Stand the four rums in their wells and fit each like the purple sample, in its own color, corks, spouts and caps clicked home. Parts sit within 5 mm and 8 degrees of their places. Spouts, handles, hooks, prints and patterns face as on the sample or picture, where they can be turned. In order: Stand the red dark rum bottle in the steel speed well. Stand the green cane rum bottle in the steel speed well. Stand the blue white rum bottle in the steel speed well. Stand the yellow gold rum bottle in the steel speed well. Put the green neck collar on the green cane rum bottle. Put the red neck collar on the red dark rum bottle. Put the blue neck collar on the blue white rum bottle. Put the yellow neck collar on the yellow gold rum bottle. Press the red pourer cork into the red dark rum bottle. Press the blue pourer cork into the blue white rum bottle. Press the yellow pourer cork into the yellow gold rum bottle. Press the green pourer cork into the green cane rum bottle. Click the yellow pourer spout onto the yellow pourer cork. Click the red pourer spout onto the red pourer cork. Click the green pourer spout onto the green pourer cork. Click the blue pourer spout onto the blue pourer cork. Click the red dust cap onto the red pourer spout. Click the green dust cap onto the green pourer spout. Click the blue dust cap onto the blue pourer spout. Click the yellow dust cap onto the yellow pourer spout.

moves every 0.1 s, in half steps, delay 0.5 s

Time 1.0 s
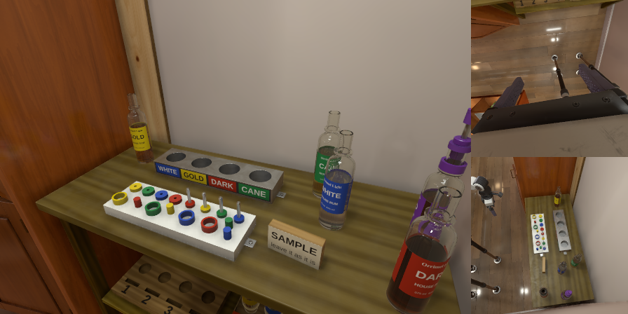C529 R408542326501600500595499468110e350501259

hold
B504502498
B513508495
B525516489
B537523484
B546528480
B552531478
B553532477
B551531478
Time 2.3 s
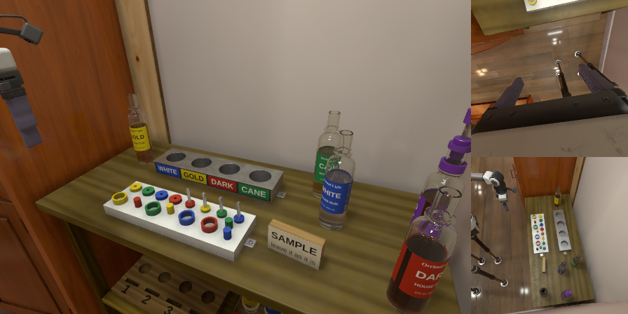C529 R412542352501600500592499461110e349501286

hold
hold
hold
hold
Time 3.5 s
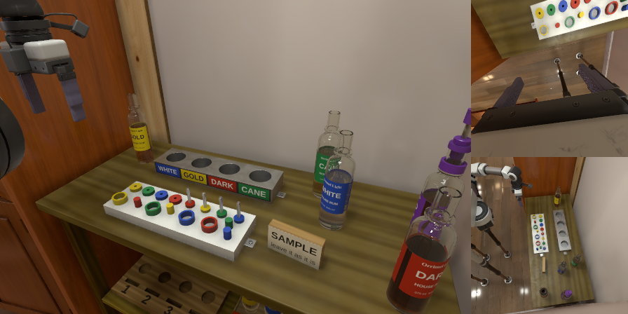C529 R416542375501600500590499456110e349501316

R608500466500492500460e549446580
R611500464500492498460e557472601
R610500466500490498500e567494618
R610500466500490498500e581498622
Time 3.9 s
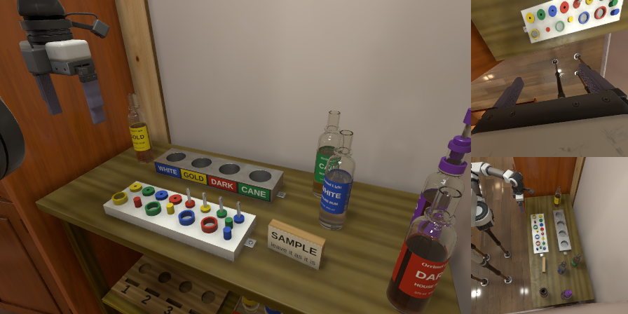C529 R429542371500600500590500456110e352497323

R610500466500492498500e596500617
R610500466500492498460e608502611
R610500466500492498500e619504602
R610500466500490498500e629508591
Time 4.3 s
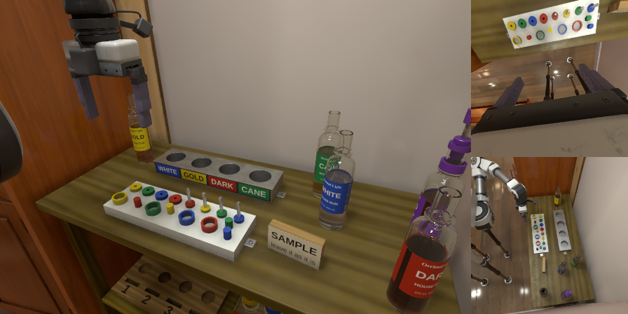C529 R451541364499600500592500462110e362487340

R611500464500490498500e636516580
R611502464500492498500e638512564
R610500466500492498500e636498541
R608500466500490498500e635508533
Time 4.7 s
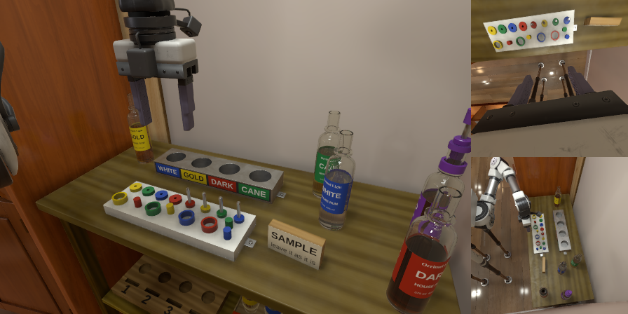C529 R474542356499600500595501468070e382487365

R609500464500490498500e633508521
R610502466500492498500
R610502466500492498500
R610500466500492498500e622516491
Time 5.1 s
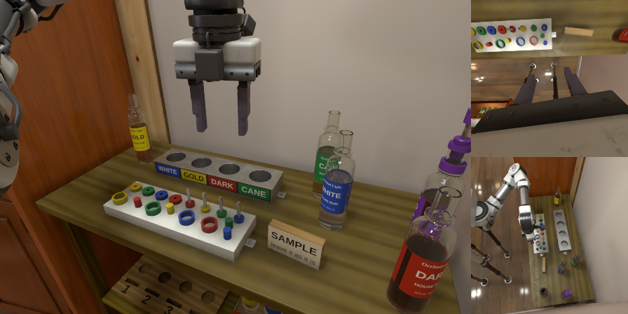C529 R498542349500600500597500474056e410488382

R610500466500492498500e620528487
R610504466500492498500e614514474
R608504466500490498500
R608502466500492498500
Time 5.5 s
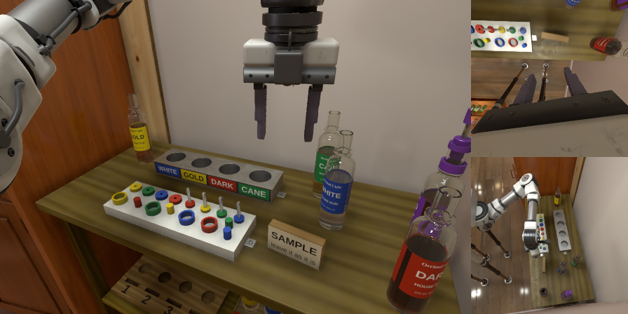C529 R521542341500600500598500481056e439488386

R602504469500492498500
R594506472500494498500
R573506478
R554504484
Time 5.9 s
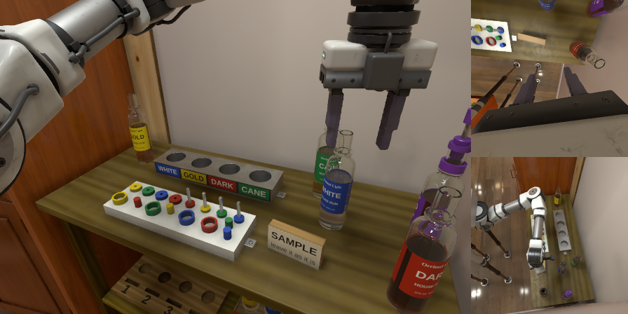C529 R544543334499600500599501487056e464491382

R533504494
R516504498
R506504501
R502502500
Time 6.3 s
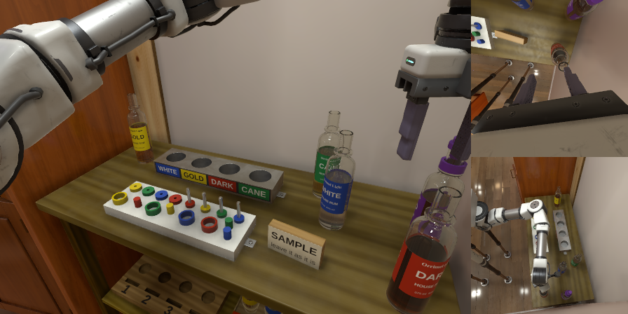C529 R564544327499600500600501493056e484492373

hold
hold
hold
hold
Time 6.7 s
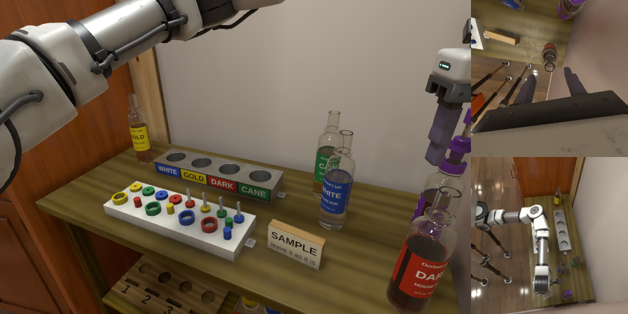C529 R570545325500600500600500492056e490493368

hold
R500520500
R500542498498498500500
R498560498
R498564498
R498558498
R500544498
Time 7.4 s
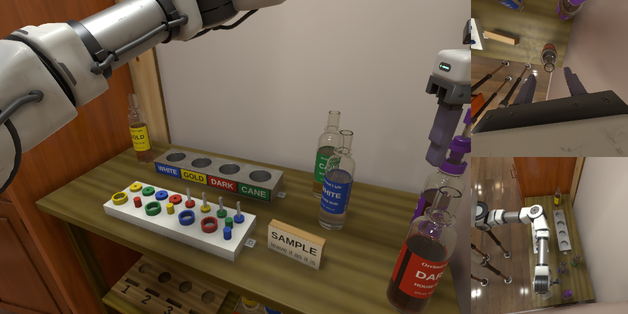C529 R570546325500600500600500492056e490493368

R500524500
hold
hold
R500500500500500500460
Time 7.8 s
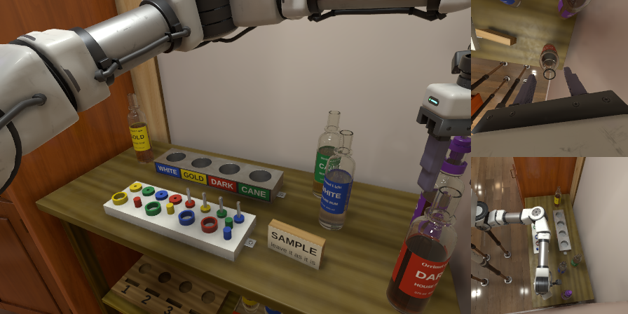C529 R570556324500600499600500493056e491498370

R500500500500500500460
R500500500500500500460
hold
R500500500500500500460
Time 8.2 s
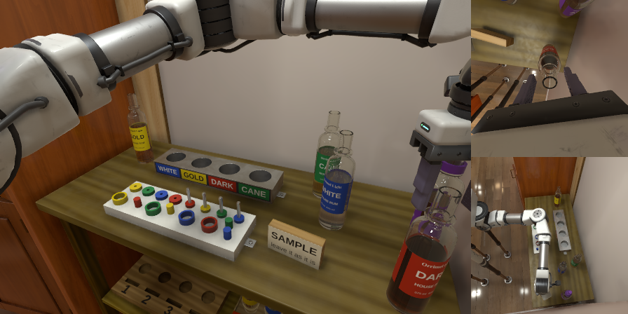C529 R570562324500600499600500493056e491501370

R500500500500500500464
hold
hold
hold
hold
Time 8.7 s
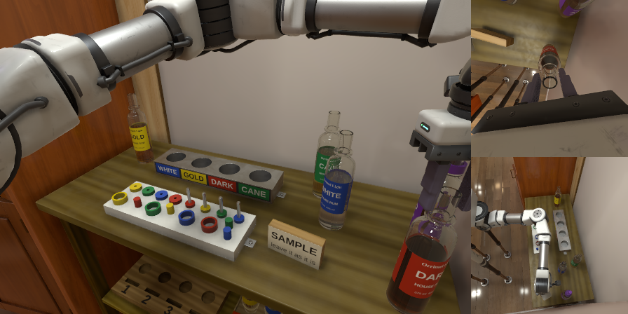C529 R570562324500600499600500493029e491501370

R500484500
R500466500
R500438500
R496420504
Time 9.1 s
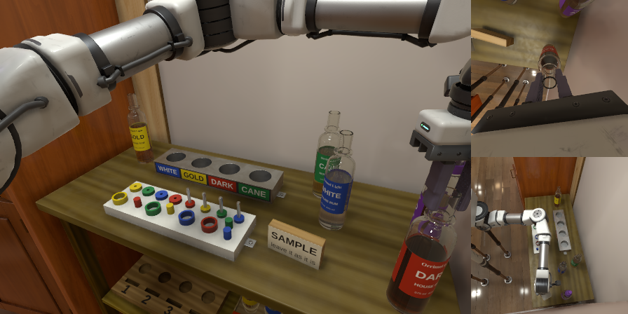C529 R570562324500600500600500493025e491501370

R473424529500502500500
R447444559502504500500
R429464581502508500500
R426472584500514500500
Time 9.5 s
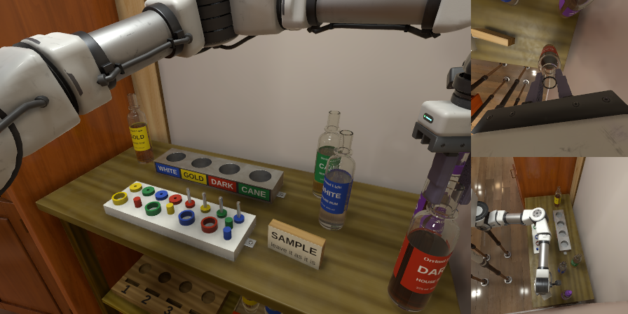C529 R570558324500600499600500493025e491500370

R424476586500518500500
R422474584500520500500
R422472584500520500500
R424472582500518502500
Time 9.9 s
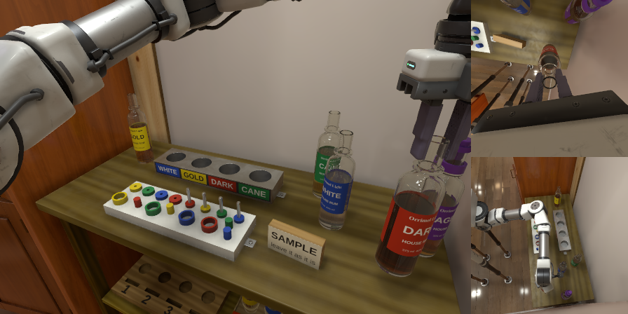C529 R563545332500600500600500491025e484493373

R426474584500518500500
R428478587502518500500
R430490591502518500500
R430502591500518502500
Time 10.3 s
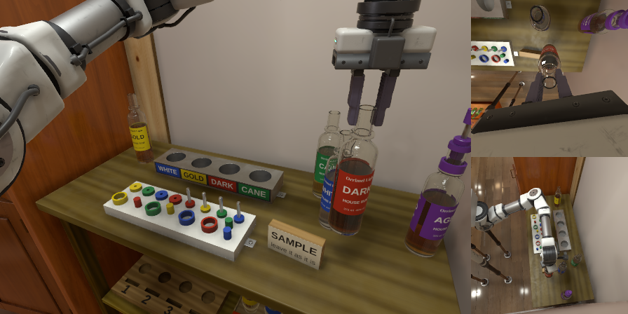C529 R547540351500600500598500478025e465492382

R431508593500518500500
R431508593500518500500e424504498
R431510591500520500500e427488490
R431510591500520502500e435496491
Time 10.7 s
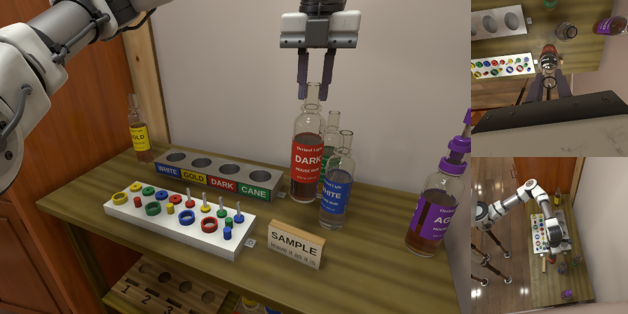C529 R532535369500600500594500465025e446493387

R431512591500518502500
R432512589500518500500
R434512583500518500500
R441510576500516500500
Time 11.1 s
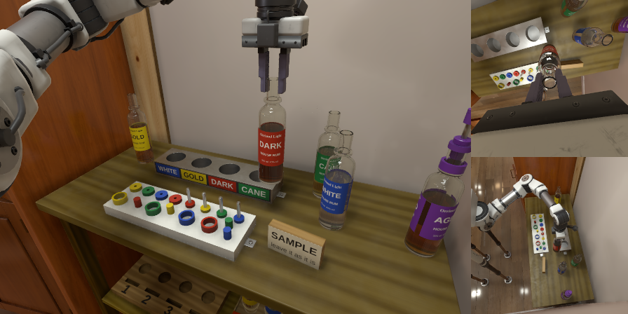C529 R517538388500600500588499453025e430497388

R453510561
R467510545
R481506524
R491504511
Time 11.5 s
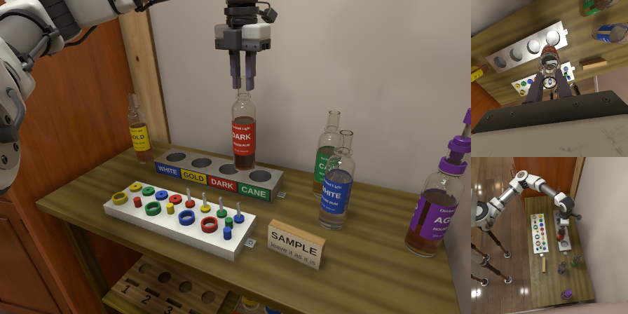C529 R503541408500600500581500441025e417499387

R496500504
hold
hold
hold
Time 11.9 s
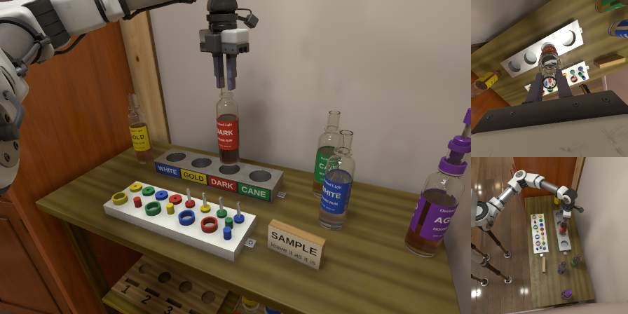C529 R494544419500600500578500437025e411502386

hold
hold
hold
hold
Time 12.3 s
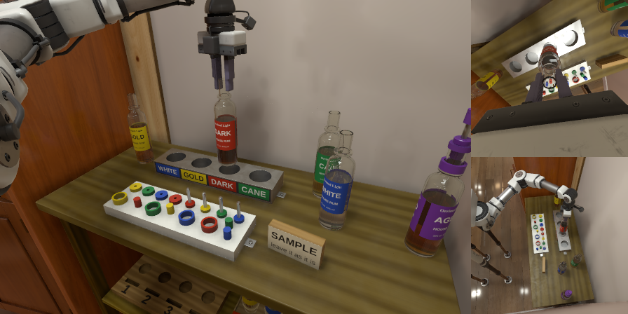C529 R493545420500600499578500437025e411503386

hold
R500496498
hold
hold
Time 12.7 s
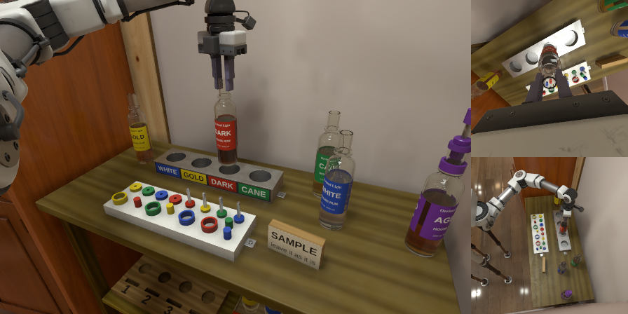C529 R493545420500600500578500437025e411503386

hold
R502508500500502500500
R504522498
R504530498
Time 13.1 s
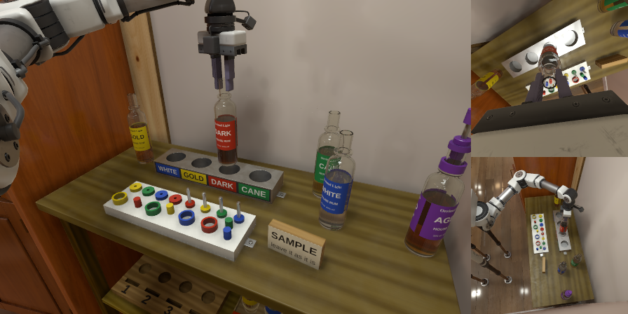C529 R493545420500600500578500437025e411503386

R502530500
R500534500
R500540500
R500544500
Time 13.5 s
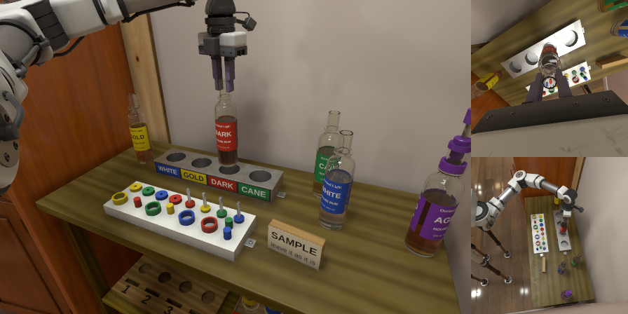C529 R493546420500600500577500436025e411503386

R500540498
R498524498
hold
R500498500
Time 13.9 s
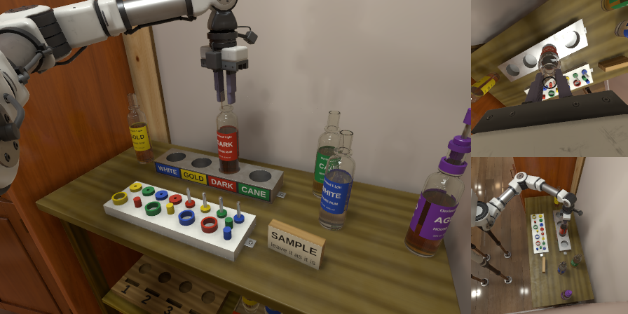C529 R494554420500600500577500436025e410507387

hold
R500502500502500500531
hold
hold
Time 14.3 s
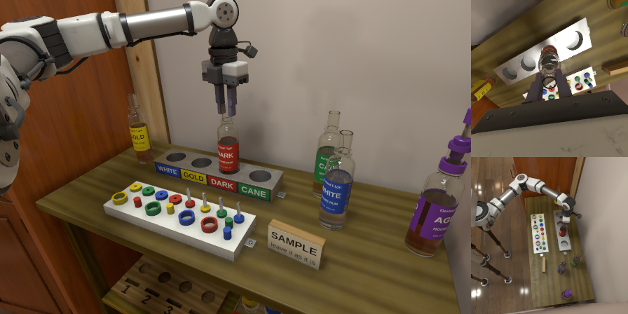C529 R494561420500600499577500436025e409511387

hold
R500500500
hold
hold
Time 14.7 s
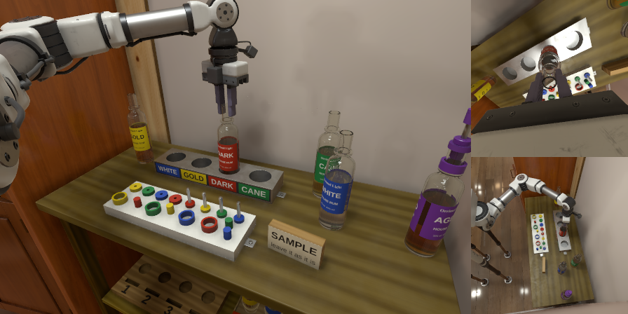C529 R494561420500600500577500436025e409511387

hold
R500484500
R504468498
R519452496
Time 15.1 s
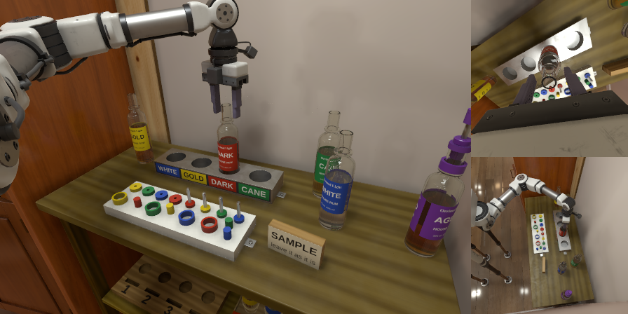C529 R494561420500600500577500436056e409511387

R537446490500498500500
R566450481498488500500
R593462476500480500500
R608472472500476500500
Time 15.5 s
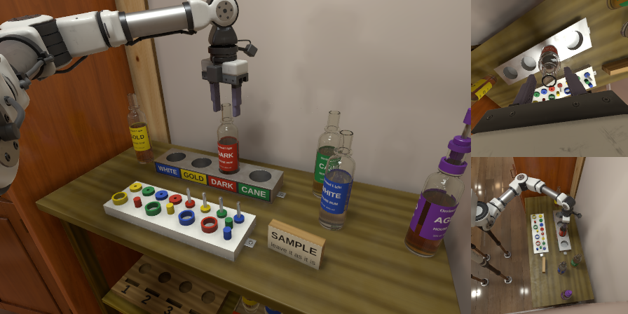C529 R494559420500600500577500436056e409510387

R610478472500474500500
R610482472500474500500
R610486470500474498500
R612490470500474498500
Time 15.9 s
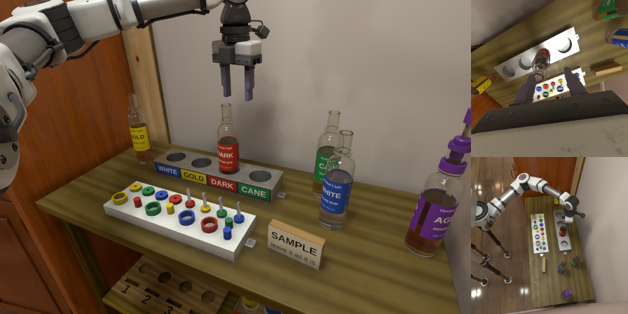C529 R504549417500600500581500441056e417505388

R610496470500476498500
R602504471500478500500
R589514476500478500500
R566524481500484498500
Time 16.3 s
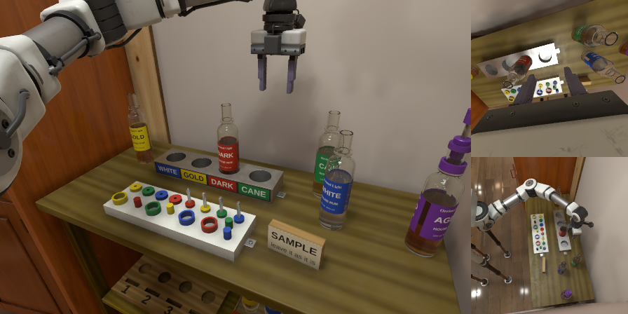C529 R527544411499600500590501457056e438501389

R544530489502492498500
R521526496
R508516499500498500500
R500508500
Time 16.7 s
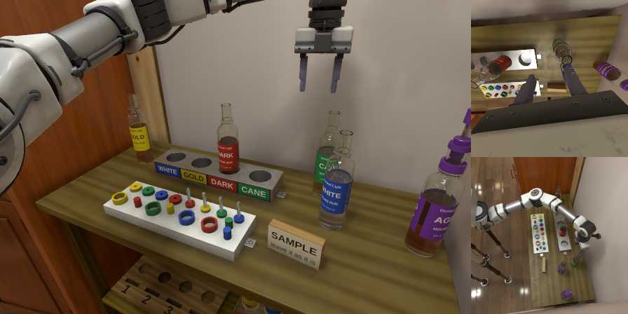C529 R549544405499600499596501473056e459499386

hold
hold
hold
hold
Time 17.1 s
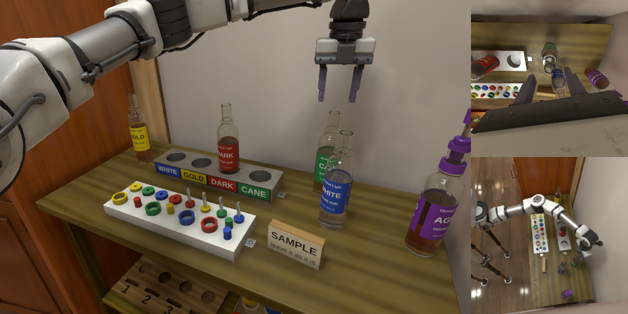C529 R557550403500600500598500479056e469502383

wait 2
R500526500
R502550502
R502560502
R500552502
R500532500
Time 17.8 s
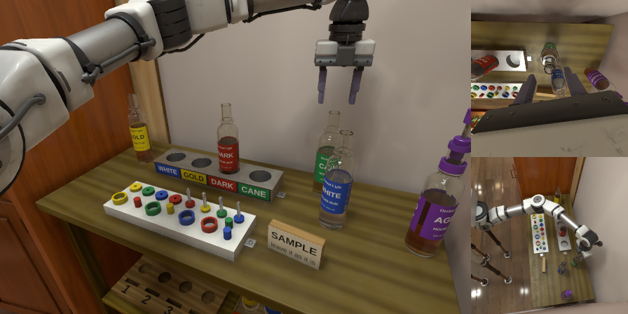C529 R557550403500600500598500479056e469502384

hold
hold
R500498500500500498460
R500500500500500498460
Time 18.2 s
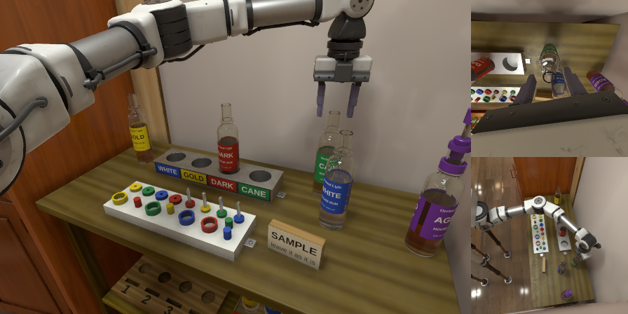C529 R557560403499600500598501479056e469506384

R498500500500500500460
R500500500500500500460
R500500500500500500467
hold
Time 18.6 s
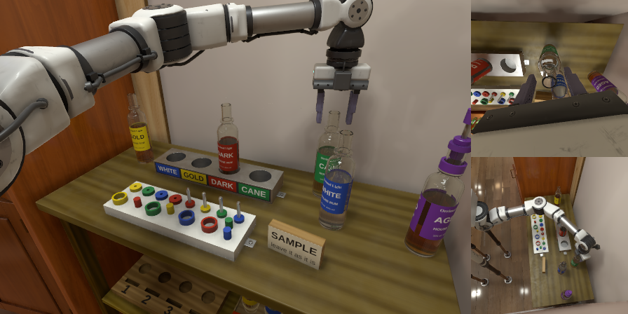C529 R557563403500600500598500479056e469508385

hold
hold
hold
hold
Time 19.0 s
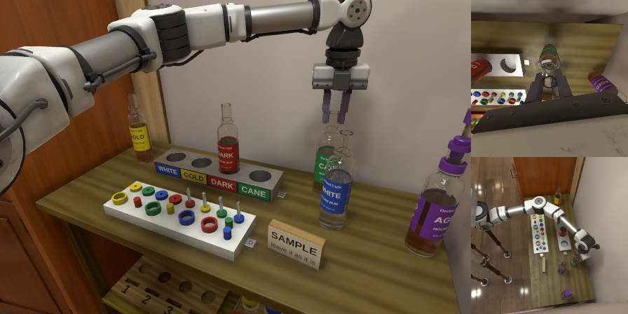C529 R557563403500600500598500479026e468508385

hold
hold
hold
hold
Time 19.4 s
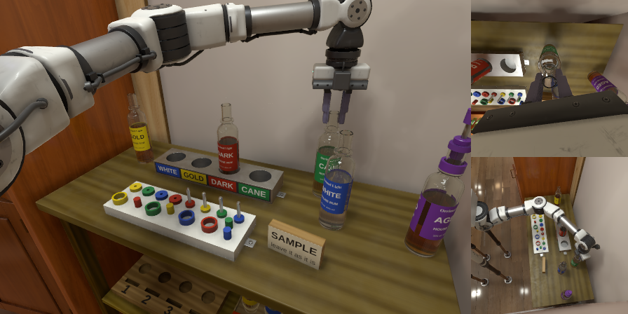C529 R557563403500600500598500479026e468508385

R500486500
R500468500
R502440500
R496420500500502500500
R472416503502506500500
R443424508502512498500
R414442515500520500500
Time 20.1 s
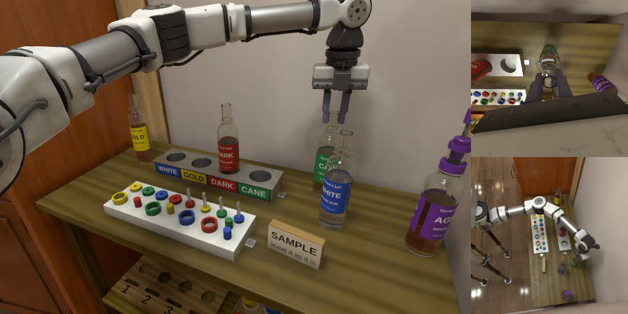C529 R557562403500600500598500479026e468508385

R400458515500526500500
R394474514500528500500
R394484514500526500500
R400496515500526502500
